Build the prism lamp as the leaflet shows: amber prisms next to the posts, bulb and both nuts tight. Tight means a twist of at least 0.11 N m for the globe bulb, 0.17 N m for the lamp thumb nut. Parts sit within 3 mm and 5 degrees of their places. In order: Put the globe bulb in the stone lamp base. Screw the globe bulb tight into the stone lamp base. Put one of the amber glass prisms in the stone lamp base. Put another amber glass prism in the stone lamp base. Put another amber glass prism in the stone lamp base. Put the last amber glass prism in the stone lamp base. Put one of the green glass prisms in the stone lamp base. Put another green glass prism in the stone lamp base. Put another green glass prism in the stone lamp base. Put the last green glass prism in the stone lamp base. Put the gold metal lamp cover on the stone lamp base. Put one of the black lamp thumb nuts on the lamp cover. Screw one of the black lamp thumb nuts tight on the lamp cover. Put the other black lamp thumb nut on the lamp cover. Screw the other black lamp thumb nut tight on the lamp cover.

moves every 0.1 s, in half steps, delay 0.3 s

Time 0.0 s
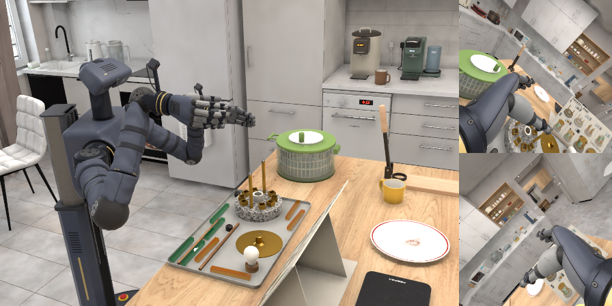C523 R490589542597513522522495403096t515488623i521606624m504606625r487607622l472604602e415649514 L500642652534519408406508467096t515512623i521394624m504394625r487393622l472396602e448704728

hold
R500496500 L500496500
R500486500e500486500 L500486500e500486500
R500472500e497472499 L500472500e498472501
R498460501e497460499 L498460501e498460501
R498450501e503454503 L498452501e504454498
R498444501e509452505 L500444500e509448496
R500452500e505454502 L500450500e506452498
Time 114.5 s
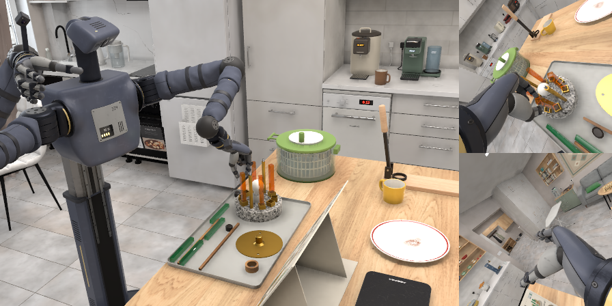C523 R408553491592513462463495407096t515488623i521606624m504606625r487607622l472604602e330613512 L502674612501600506411504454009t515470624i515436626m507456570r490458561l478460556e498597669

L480460476494514500500m500500502r500500502l501500501
L461470452489526497500
L447486431484536496500l500501501e491488465
L443504420481542497500m500501501r500501501e492496461
L440526418477544500500e497512464
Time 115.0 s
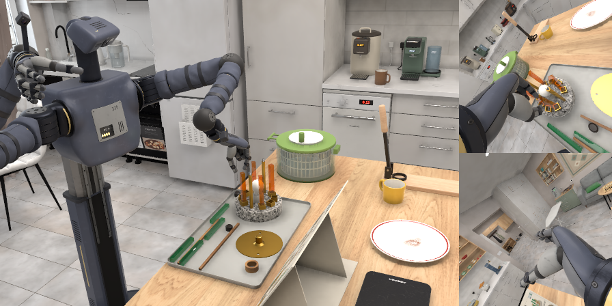C523 R408553492592513462463495407096t515488623i521606624m504606625r487607622l472604602e330613512 L499667608502600503408503460010t515471624i515435626m506456573r490458564l479460559e498594670

L444546425475546500500r500501501e500530469
L453564438476546502500r500501501e506544482
L462578446479546505500e508554492
L465588451479544507500e510560498
L467590451479544505500e508566498
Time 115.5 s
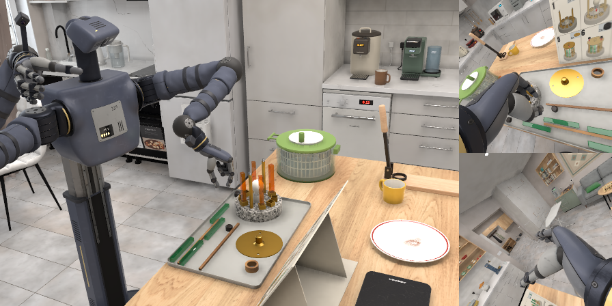C523 R408553491592513462463495407096t515488623i521606624m504606625r487607622l472604602e330612512 L484672587502599483400501498009t515471624i515435626m506457574r490459565l478461559e496596660

L468584454479540505500e506568500
L471578460481536505500e502564501
L480558470484528504500e500548502
L487540481490518502500e500532502
L494520491494508501500
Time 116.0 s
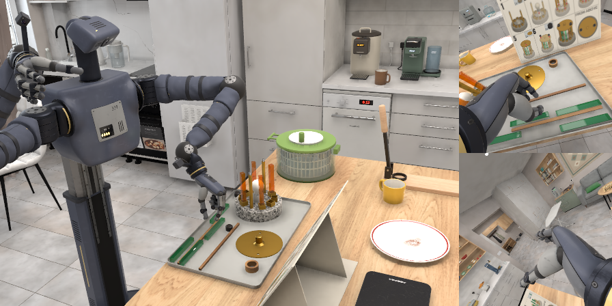C523 R408553491592513462463495407096t515488623i521606624m504606625r487607622l472604602e330612512 L474694573487594468407499536009t515471624i515435626m506457574r490460566l478461559e498612657

hold
hold
hold
hold
L484512494
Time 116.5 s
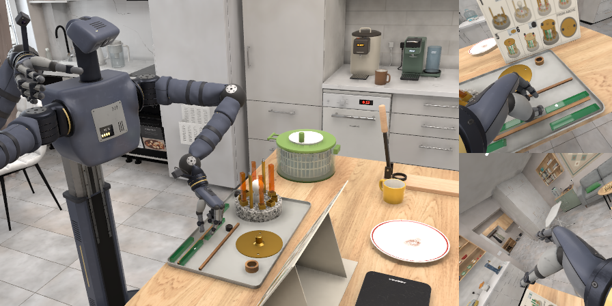C523 R408553491592513462463495407096t515488623i521606624m504606625r487607622l472604602e330613512 L471701569481591464412500547009t515471624i515435626m506457574r490460566l478461559e497619657

L470524487
L472530486
L481528490
L492520494
L501512498500502500500e499500494
L504504499500504500500
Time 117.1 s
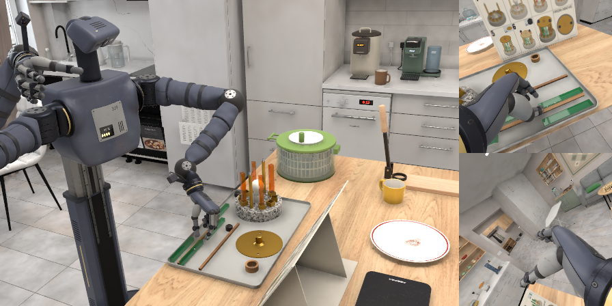C523 R408553491592513462463495407096t515488623i521606624m504606625r487607622l472604602e330613512 L467705567481591464412500547009t515471624i515435626m506457574r490460566l478461559e496624653

L504500499500504500500
L505500497500504500500
L506500499500504500500
L506500499500504500500
L508500498500504500500
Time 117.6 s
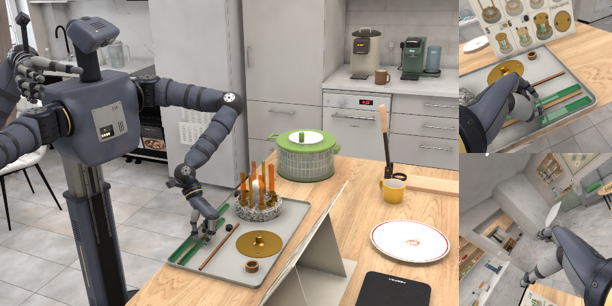C523 R408553492592513462463495407096t515488623i521606624m504606625r487607622l472604602e330613512 L466708566480591464413500549011t515472624i515435626m506457574r490460566l478461559e495625652

L508500498500504500500t500496500
L508500498500504500500t500495499
L508500498500504500500t500493499
L508502498500504498500t499492498
L508502498500504498500t499490498
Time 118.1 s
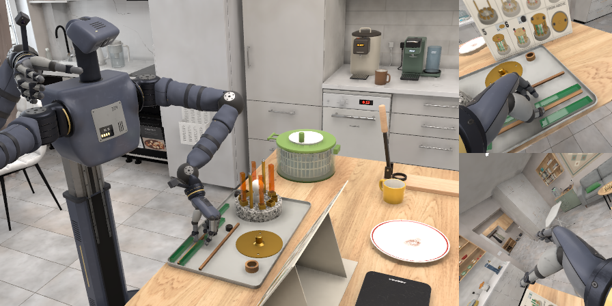C523 R408553492592513462463495407096t515488623i521606624m504606625r487607622l472604602e330613512 L467708566479591465415500552014t515475625i515435626m506457574r490460566l478461559e496624653

L510504498500504500500t499489498
L511504495500504500500t498487497
L512506497500504498500t498486497
L512506497500504498500t498484496
L514508497500504498500t498483496
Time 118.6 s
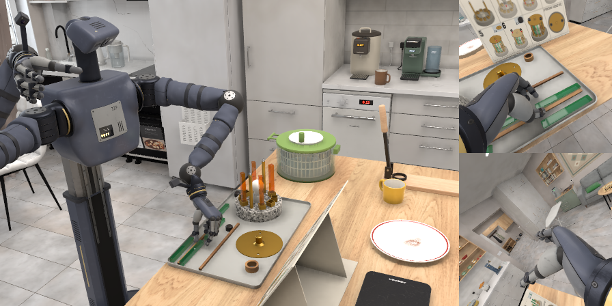C523 R408553492592513462463495407096t515488623i521606624m504606625r487607622l472604602e330613512 L468709566477591466417499556016t516477626i515435626m506457574r490460566l478461559e496624653

L515510494500504498500t497482496
L516512496t497480495
L516512496t497479495
Lt496477494
Lt495476493
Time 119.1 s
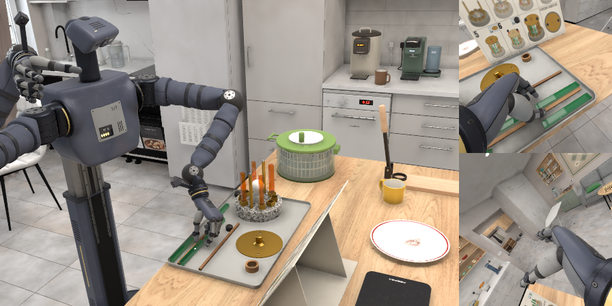C523 R407553492592513462463495407096t515488623i521606624m504606625r487607622l472604602e330613512 L468709565475591467420499559017t517478626i515435626m506457574r490460566l478461559e496624654

Lt495475493
L516508496t495474492
L517500502499494496500t495473492
L520486507499488496500t495472491e504488507
L522472513499484496500
L519462518499482496500t496479492
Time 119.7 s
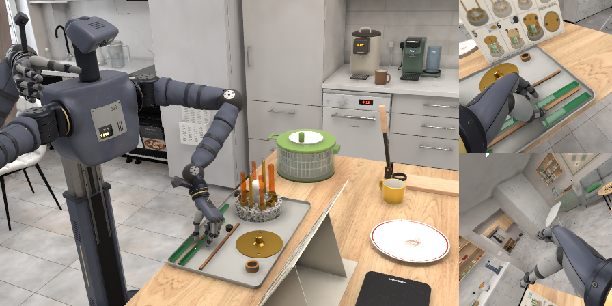C523 R407553492592513462463495407096t515488623i521606624m504606625r487607622l472604602e330613512 L468709565474591468420499560015t517476625i515435626m506457574r490460566l478461559e496624654

L503468520500486500500t501509504
L499476513500490500500t503519507
L500488506t503519507
Lt502511503
Lt501505501
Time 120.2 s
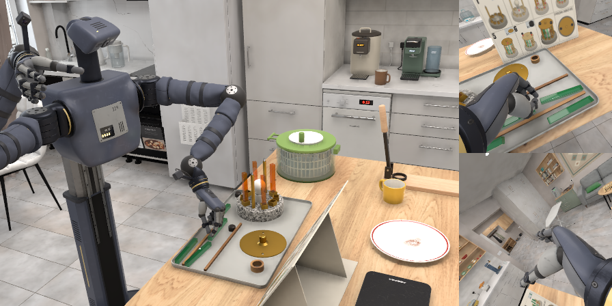C523 R408553492592513462463495407096t515488623i521606624m504606625r487607622l472604602e330613512 L472702569480591464412500548000t512455620i515435626m506457574r490460566l478461559e497620657

L500500500500500500500
hold
L500500502500504500500
L504500501500510500500
L509500502500510500500
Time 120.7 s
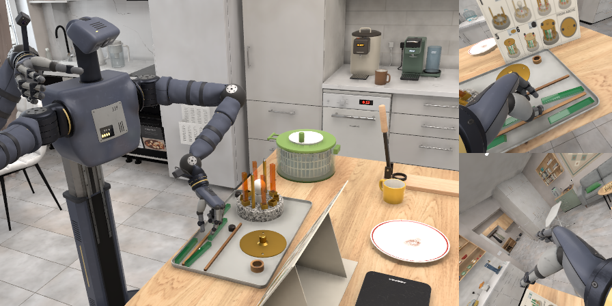C523 R408553492592513462463495407096t515488623i521606624m504606625r487607622l472604602e330613512 L472701570481591464412500547009t515471624i515435626m506457574r490460566l478461559e498619657

L507500502500508500500
hold
hold
hold
hold
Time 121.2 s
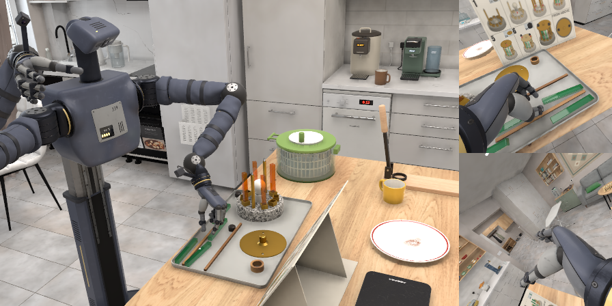C523 R408553492592513462463495407096t515488623i521606624m504606625r487607622l472604602e330613512 L473701570479591466415500553010t515471624i515435626m506457574r490460566l478461559e498618660

hold
hold
L499512486e496502483
L498526474
L495532472
L497532478
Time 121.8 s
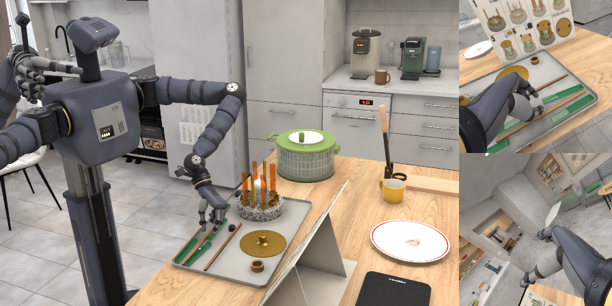C523 R408553492592513462463495407096t515488623i521606624m504606625r487607622l472604602e330613512 L473702570479591465415500553010t515471624i515435626m506457574r490460566l478461559e498618660

L497528486
L499524494
hold
L498504500
hold
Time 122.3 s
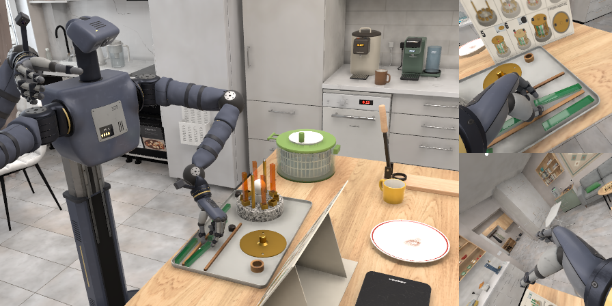C523 R408553491592513462463495407096t515488623i521606624m504606625r487607622l472604602e330612512 L472710564479591466415500553009t515470624i515435626m506457574r490460566l478461559e496625653

hold
Lt500496500i501506500
hold
Li501506500
Lt499496500i500505500
Lt500497499i501505498m500500499
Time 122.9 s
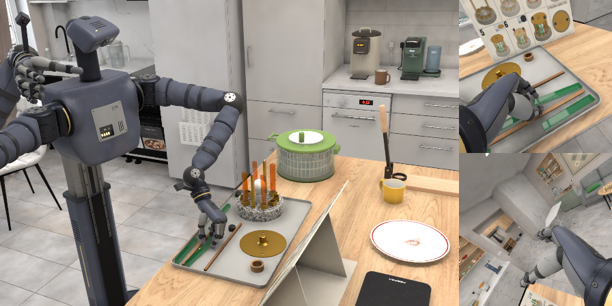C523 R408553492592513462463495407096t515488623i521606624m504606625r487607622l472604602e330612512 L472710564479591465415500553006t516469624i516438626m506457574r490460566l478461559e496625653

Lt500496499i501506498m500500497r500500497l501499498
L500492500t500493498i501508497e501486498
L500472500502500500500i501507498m500500497r500500497l501500497e503468497
L500452498503500497500t500494499m500500497r500500497l500500498
L500440500505500497500i501506499m500500497r500499498l500500498
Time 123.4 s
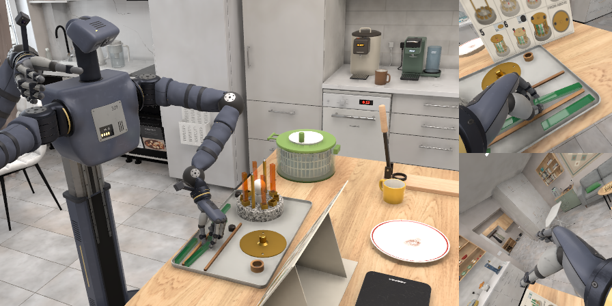C523 R408553492592513462463495407096t515488623i521606624m504606625r487607622l472604602e330612512 L472710564479591466415500553003t516467624i516441626m506457573r490460564l479461558e496625653

Re500502500 L498432500507500496500e501440496
L498428500507500496500r500499499e496436493
L500428498509502496500e495432495
L500430498513502493500e489434490
L499428502511500493500e488434495
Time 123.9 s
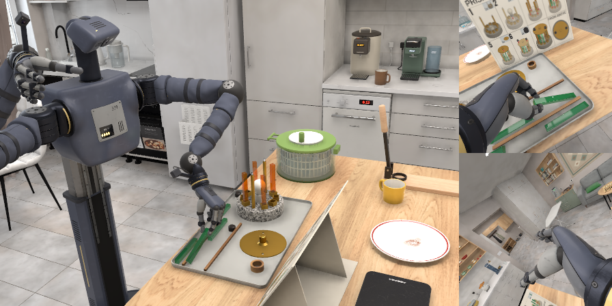C523 R408553492592513462463495407096t515488623i521606624m504606625r487607622l472604602e330613512 L472696564481593469415500553003t515467625i516441626m506457569r490459561l478460555e496614652

L499430513
L501438518502500500500
L502452518
L503470512
L501488504
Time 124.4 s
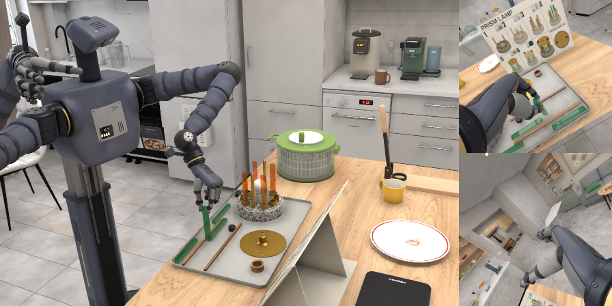C523 R408553491592513462463495407096t515488623i521606624m504606625r487607622l472604602e331613511 L472678565485596476415500553002t515467625i516442626m506457569r490459561l479460555e494597652

Lt502494498
hold
hold
hold
L518494506501502498500t501491498i501508498
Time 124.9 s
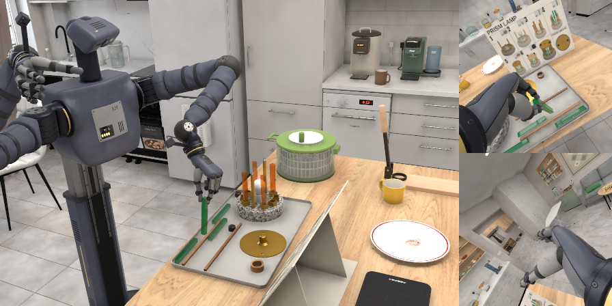C523 R408553491592513462463495407096t515488623i521606624m504606625r487607622l472604602e331613511 L472672567485596477415500553003t515467625i516441626m506457569r490459561l479460555e495593656

L539488509t502486496i502512496m500499498r500499498l500499498e502484522
L563482513503504497500t502485496i502514495m500500497
L581478517505506497500i502515494m500500497r500499497l501499498
L590476521507508494500t502485495m500500497l501499498
L595474524507508494500r500499498l500499498
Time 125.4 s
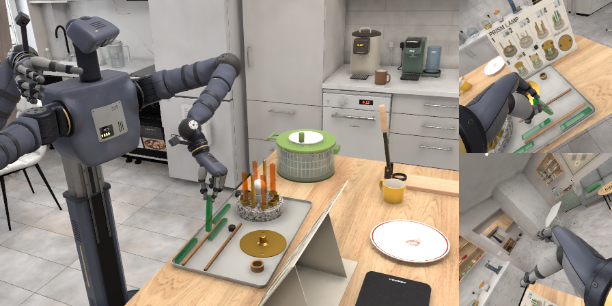C523 R408553491592513462463495407096t515488623i521606624m504606625r487607622l472604602e331613511 L477671568486596478416500554002t516466624i516441626m506456568r490458560l478460554e495592659

L593476532507506494500e502486547
L590480539505506495500m500499498r500499499e505502552
L585484549504508493500e508516564
L581490560506508492500
L577494567507506494500
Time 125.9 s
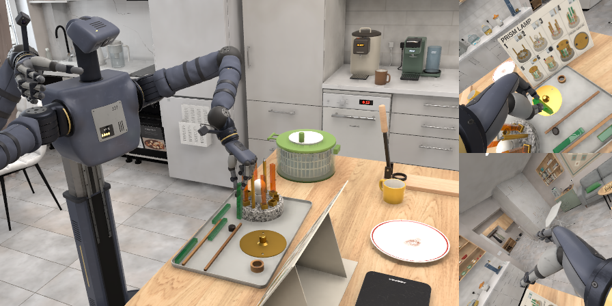C523 R408553491592513462463495407096t515488623i521606624m504606625r487607622l472604602e331613512 L504664576490598485420501560002t516466624i516442626m506456564r490457557l478458551e496589674

L570496571507506494500e501526570
L563498569505506495500
L553500563505506495500
L540498545503506495500
L526498530503504497500
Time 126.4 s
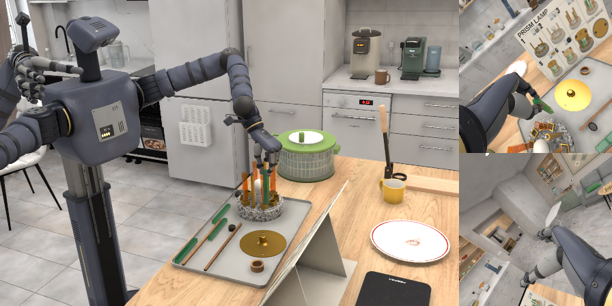C523 R408553491592513462463495407096t515488623i521606624m504606625r487607622l472604602e331613511 L522663592494599490424502565003t516466624i516442626m506455563r490457556l478458551e497593689

L512500515
hold
Lt501486495r499500499
hold
hold
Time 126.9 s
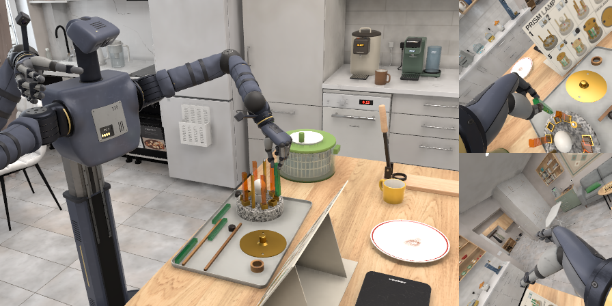C523 R408553492592513462463495407096t515488623i521606624m504606625r487607622l472604602e331613511 L531663602496600493426502568003t516466624i516442626m506455563r490457556l478458551e496596698

L491508513495500503500
L484516527489500505500
L483522531489500505500
L486522528491502504500
L489522515495502503500
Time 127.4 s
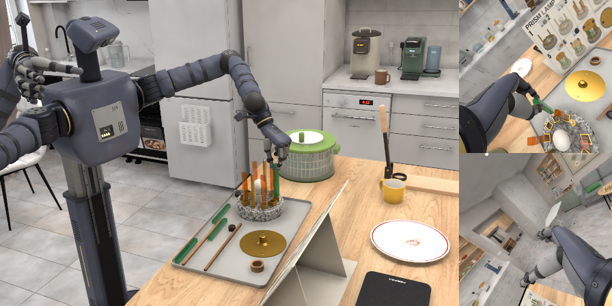C523 R408553491592513462463495407096t515488623i521606624m504606625r487607622l472604602e331613511 L529664603495599491426502567003t516467624i516442626m506455563r489457556l478458551e496597700

L497520503
L500516498
L500516498
L500518500
L500518502
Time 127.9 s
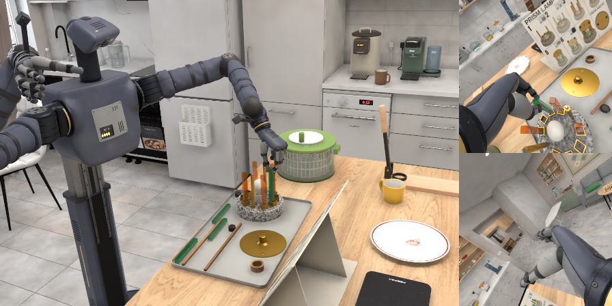C523 R408553492592513462463495407096t515488623i521606624m504606625r487607622l472604602e331613511 L527670607492599485427504568003t516467624i516442626m506455563r489457556l478458551e495602707

L500512502
hold
hold
hold
hold
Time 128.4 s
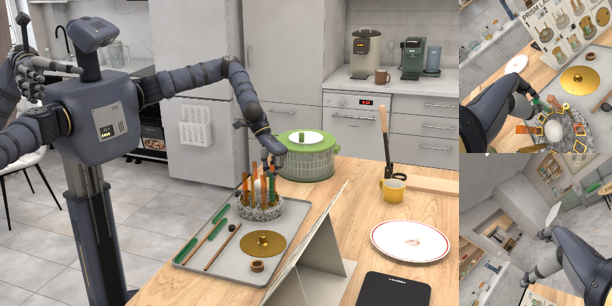C523 R408553492592513462463495407096t515488623i521606624m504606625r487607622l472604602e331613511 L527674607492599485427504568003t516466624i516442626m506455563r489457556l478458551e495603706

hold
Lt500493498i501507498
Lt499500500i500501500
Lt500501500i500498500
Lt500503500i500497500
Lt501503500i500496500
Lt500504500i499494500m500500502r500501502l500500501
Lt499502500i499496500m500503504r501503503l500500503
Lm500500505r500501505l500501504
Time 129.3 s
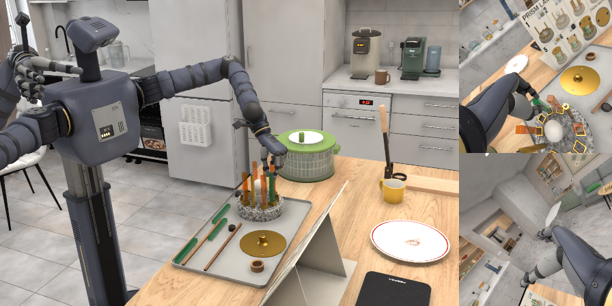C523 R408553491592513462463495407096t515488623i521606624m504606625r487607622l472604602e331613511 L527674607492599485427504568006t516469624i516440626m506455563r489457556l478458551e495603706

Li500500499m500502506r500501503l501502506
Lm500500507r500500502
L500488500r500499504
L498468500m500499504r500499504
L481454497500498500500l500500501
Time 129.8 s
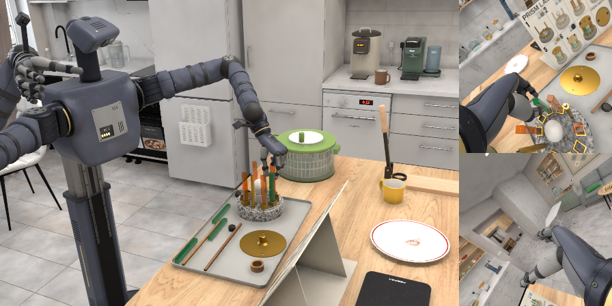C523 R408553491592513462463495407096t515488623i521606624m504606625r487607622l472604602e331613511 L527674607492599485427504568011t515472624i515435626m507456568r490459560l478460555e495603706

L448456490502494500500r500500502
L418464486506490499500r500501501
L399474482507488496500e504476474
L390482480509486496500e508470459
L387486479510486498500r500501501l501500501e510468442
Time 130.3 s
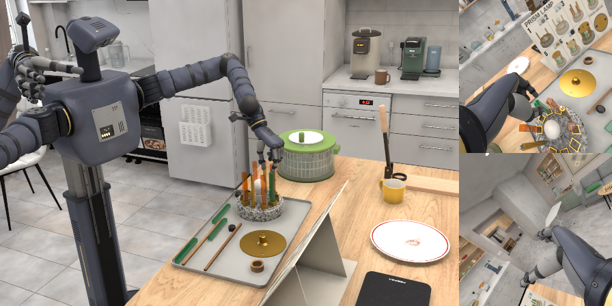C523 R408553492592513462463495407096t515488623i521606624m504606625r487607622l472604602e331613511 L522666607492599486425504566011t515472624i515435625m507457574r490458565l478460559e495601708

L396506481510486498500e512476427
L411540483510484498500e514490410
L439574489512484497500e515510403
L472600495510484498500e514536416
L495602497508488498500
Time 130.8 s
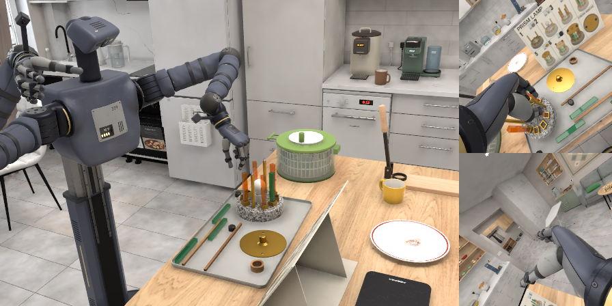C523 R408553492592513462463495407096t515488623i521606624m504606625r487607622l472604602e331613511 L494662602498600492418502557011t515472624i515435625m507456574r490460566l479461560e497594696

L500592500504494501500
L500580502
L499572502500498500500e502542475
Re495494503 L500562500e502530477
L500548498e500530484
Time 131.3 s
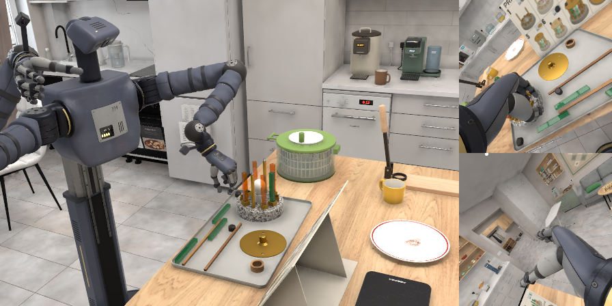C523 R408553491592513462463495407096t515488623i521606624m504606625r487607622l472604602e331613511 L486686600500600500412500547011t515472624i515435625m507456574r490460566l479461560e500603677

L500532500e500524494
L500516502e499514496
hold
hold
hold
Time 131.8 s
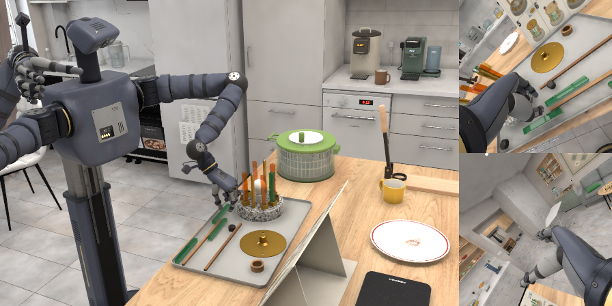C523 R408553491592513462463495407096t515488623i521606624m504606625r487607622l472604602e330613512 L486701601500600500411500546011t515472624i515435625m507456574r490460566l479461560e500612672

hold
hold
hold
L494514491500496500500
L489530482500494500500
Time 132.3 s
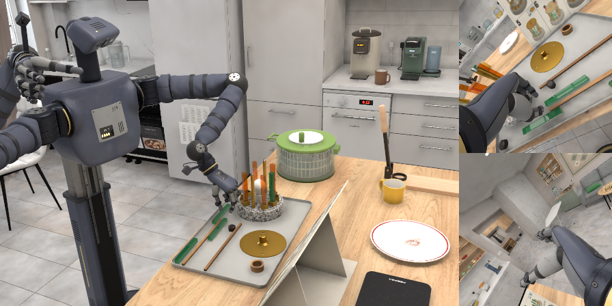C523 R408553491592513462463495407096t515488623i521606624m504606625r487607622l472604602e330613512 L486701601500600500411500546011t515472624i515435625m507456574r490460566l479461560e500612672

L489534482500494500500
L498528490
L501520498500500500500
L502512501500502500500
L502506500500504500500
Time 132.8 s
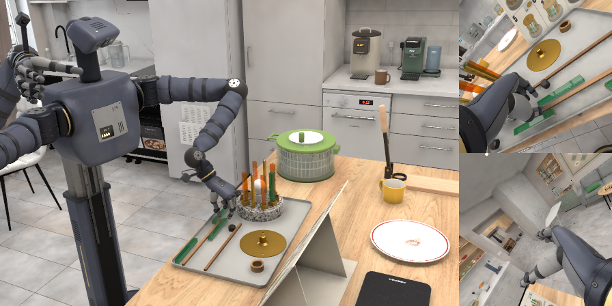C523 R408553491592513462463495407096t515488623i521606624m504606625r487607622l472604602e330613512 L485707598500600500410500543011t515472624i515435625m507456574r490460566l479461560e500617667

L504508499500504500500t500499500
L506510499500504500500
L508512498500504500500
L508514500500504500500t501498500e501516512
L507516502e499526511
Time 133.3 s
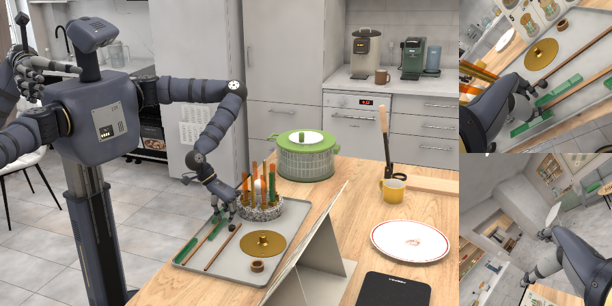C523 R408553492592513462463495407096t515488623i521606624m504606625r487607622l472604602e330613512 L485708597500600500411500545011t514472624i515435625m507456574r490460566l479461560e500618667

L507516502500502498500t501496499e500518508
Lt501495499e498514500
Lt501494499
Lt501493499
L505514503t501492499
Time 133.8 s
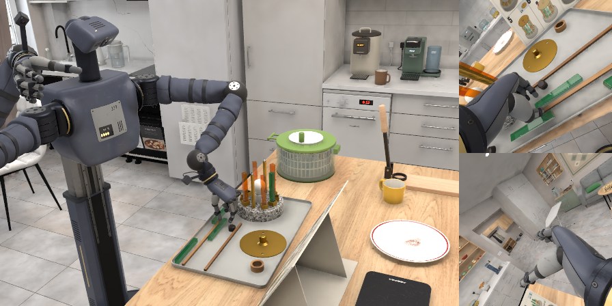C523 R407553492592513462463495407096t515488623i521606624m504606625r487607622l472604602e330613512 L485708597499600499412500548014t515475625i515435625m507456574r490460566l479461560e500620669

L506504507
L505492511501498498500t501491499
L503476514
L501462514500498498500t500501500
L499464513t499504501
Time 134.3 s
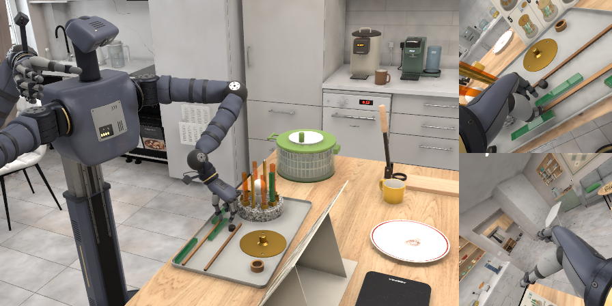C523 R408553492592513462463495407096t515488623i521606624m504606625r487607622l472604602e330612512 L486708598499600500412499547008t516469624i515435625m507456574r490460566l479461560e500620670

L499476511t499505501
L499488504
hold
hold
L500500500
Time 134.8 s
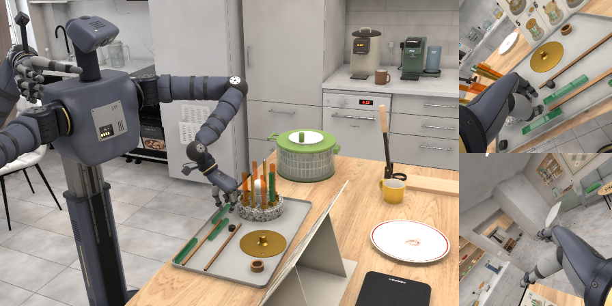C523 R408553492592513462463495407096t515488623i521606624m504606625r487607622l472604602e330612512 L486701601500600500411500546009t515470624i515435625m507456574r490460566l479461560e501616674

L500498500498500500500
L497492495493498504500e502492508
L493486489484498508500
L489482482474498513500
L489486480467498517500
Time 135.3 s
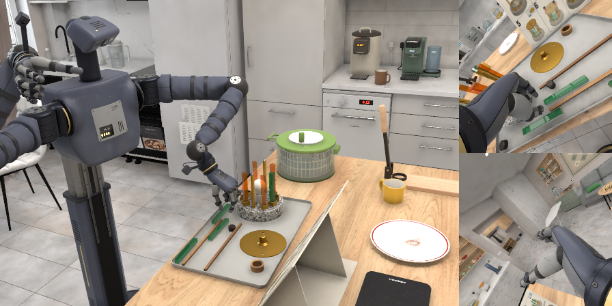C523 R408553491592513462463495407096t515488623i521606624m504606625r487607622l472604602e330612512 L486701600500600499411500546010t515471625i515435625m507456574r490460566l479461560e501616675

L490500486465498517500
L496514493467498517500
L500520498474498513500
L500518500484500508500
L500512500491500504500e498506509
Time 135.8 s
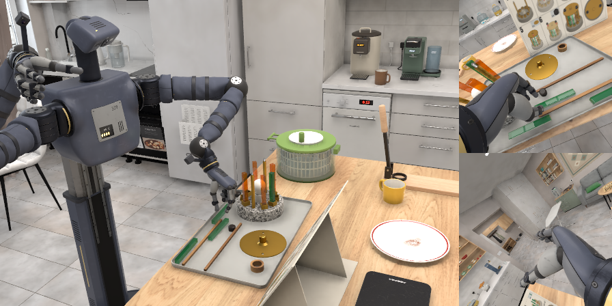C523 R408553492592513462463495407096t515488623i521606624m504606625r487607622l472604602e330612512 L483698595487596473410500544010t515471625i515435625m507456574r490460566l479461560e500619684

Le500498502
hold
hold
hold
L485510514500498500500
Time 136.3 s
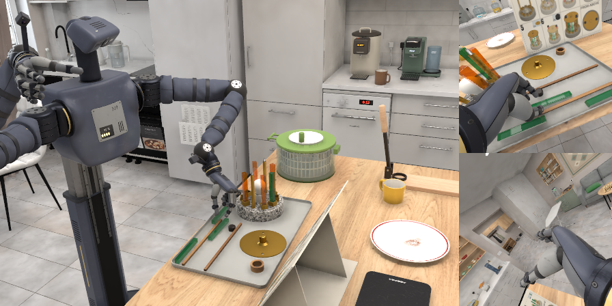C523 R408553491592513462463495407096t515488623i521606624m504606625r487607622l472604602e330613512 L483701595482591463410500544010t515471625i515435625m507456574r490460566l479461560e500624690

L473522525500496500500
L469530524
L475532517500498500500
L484532508
L494526500
L498516499
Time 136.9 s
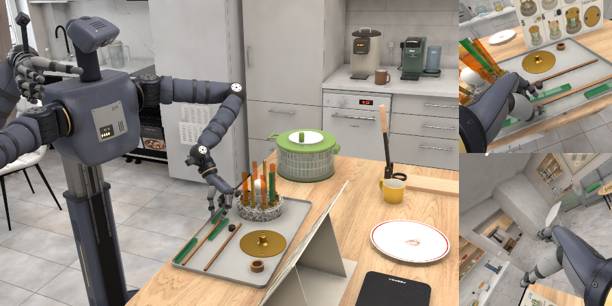C523 R408553492592513462463495407096t515488623i521606624m504606625r487607622l472604602e330612512 L479705599483591463409500542010t515471625i515435625m507456574r490460566l479461560e499628691

hold
L496510501502500501500t500502500
Li499499501
Lt499503500
L498508499
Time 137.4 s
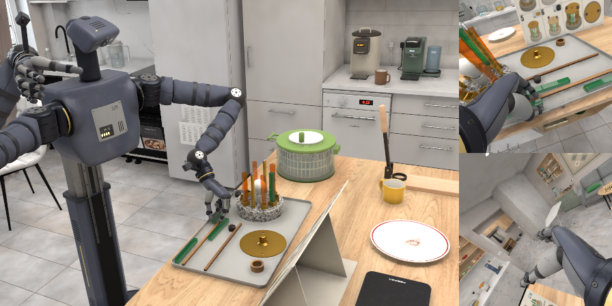C523 R408553492592513462463495407096t515488623i521606624m504606625r487607622l472604602e330612512 L477709599484591462409501542008t515470624i515436625m507456574r490460566l479461560e498632691

L505500495i499498501e505488495
L512488489502502501500e506478492
L522472482500504500500
L524462482t500499500
L521468486500502500500i500501500
